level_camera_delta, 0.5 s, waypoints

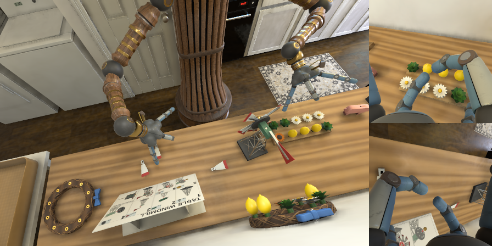R -169 825 357, 42 88 21, 85 -31 -42, 21, tips 0 -20 163, 146 0 158, 0 21 163, -146 0 158. L 592 745 489, 39 38 -83, -52 -65 -55, 13, tips 0 16 163, 146 0 158, 0 -16 163, -146 0 158. Base. Camera 1754, -8 88 46, 100 9 0

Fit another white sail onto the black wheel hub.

R443528490473449532501t500500500i500500500m500500500r500500500 L500500500500500500501t500499500i500500500r500500500 B500500500
